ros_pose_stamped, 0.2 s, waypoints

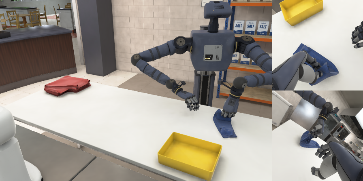R 410 -146 57, 31 35 -88, 59 65 47, 38, tips 15 20 124, 21 73 126, 4 73 125, -13 74 122, -28 76 109. L 481 26 63, -52 -3 -86, -80 38 47, 3, tips 15 -36 124, 22 -55 127, 7 -54 127, -13 -48 122, -28 -49 109. Base. Camera 1762 -345 783, -91 -12 -41, -11 99 -4
right_pose: {position: {x: 0.4103, y: -0.1460, z: 0.0569}, orientation: {x: 0.349, y: 0.906, z: 0.225, w: 0.085}}
right_gripper: {position: 0.0383}
right_thumb: {thumb_x: 0.0150, thumb_y: 0.0202, thumb_z: 0.1245}
right_index: {index_x: 0.0208, index_y: 0.0734, index_z: 0.1256}
right_middle: {middle_x: 0.0042, middle_y: 0.0735, middle_z: 0.1252}
right_ring: {ring_x: -0.0126, ring_y: 0.0737, ring_z: 0.1218}
right_little: {little_x: -0.0278, little_y: 0.0763, little_z: 0.1095}
left_pose: {position: {x: 0.4809, y: 0.0261, z: 0.0625}, orientation: {x: 0.538, y: -0.799, z: -0.139, w: 0.230}}
left_gripper: {position: 0.0032}
left_thumb: {thumb_x: 0.0153, thumb_y: -0.0362, thumb_z: 0.1244}
left_index: {index_x: 0.0219, index_y: -0.0546, index_z: 0.1267}
left_middle: {middle_x: 0.0065, middle_y: -0.0541, middle_z: 0.1272}
left_ring: {ring_x: -0.0132, ring_y: -0.0483, ring_z: 0.1224}
left_little: {little_x: -0.0278, little_y: -0.0490, little_z: 0.1087}
base: {forward: 0.0000, left: 0.0000, turn_left: 0.000}

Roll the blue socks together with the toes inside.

right_pose: {position: {x: 0.4103, y: -0.1460, z: 0.0569}, orientation: {x: 0.349, y: 0.906, z: 0.226, w: 0.085}}
right_gripper: {position: 0.0382}
right_thumb: {thumb_x: 0.0151, thumb_y: 0.0206, thumb_z: 0.1247}
right_index: {index_x: 0.0208, index_y: 0.0735, index_z: 0.1255}
right_middle: {middle_x: 0.0043, middle_y: 0.0735, middle_z: 0.1251}
right_little: {little_x: -0.0278, little_y: 0.0760, little_z: 0.1094}
left_pose: {position: {x: 0.4911, y: 0.0212, z: 0.0590}, orientation: {x: 0.556, y: -0.774, z: -0.173, w: 0.246}}
left_gripper: {position: 0.0000}
left_thumb: {thumb_x: 0.0215, thumb_y: -0.0795, thumb_z: 0.0992}
left_index: {index_x: 0.0187, index_y: -0.0275, index_z: 0.1126}
left_middle: {middle_x: 0.0048, middle_y: -0.0367, middle_z: 0.1179}
left_ring: {ring_x: -0.0125, ring_y: -0.0474, ring_z: 0.1211}
